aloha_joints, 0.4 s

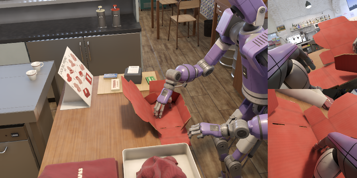R joints 39 17 -32 97 32 -67 -11, 479 -32 834, 2 1 -100, 71 70 2, 96, tips 14 -13 123, 22 106 124, 5 115 124, -13 107 121. L joints -17 43 0 118 30 -2 22, 382 242 874, 52 -37 -77, -82 2 -57, 42, tips 16 -18 125, 21 -75 125, 4 -75 125, -12 -76 122. Torso joints 485. Base. Camera 733 1216 1764, -5 -86 -52, -99 10 -6
[-0.290, 0.742, -0.002, 2.052, 0.521, -0.034, 0.386, 0.44, 0.016, -0.018, 0.125, 0.021, -0.075, 0.125, 0.004, -0.075, 0.125, -0.012, -0.076, 0.122, 0.676, 0.291, -0.564, 1.696, 0.551, -1.177, -0.188, 1.00, 0.014, -0.013, 0.123, 0.022, 0.106, 0.124, 0.005, 0.115, 0.124, -0.013, 0.107, 0.121, 0.485, 0.000, 0.000, 0.000]

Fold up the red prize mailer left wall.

[-0.369, 0.504, -0.034, 1.824, 0.340, 0.473, 0.204, 0.44, 0.016, -0.019, 0.125, 0.022, -0.075, 0.125, 0.004, -0.075, 0.125, -0.012, -0.076, 0.122, 0.688, 0.283, -0.573, 1.667, 0.550, -1.196, -0.188, 0.97, 0.015, -0.012, 0.123, 0.020, 0.106, 0.124, 0.003, 0.106, 0.126, -0.013, 0.107, 0.121, 0.485, 0.000, 0.000, 0.000]
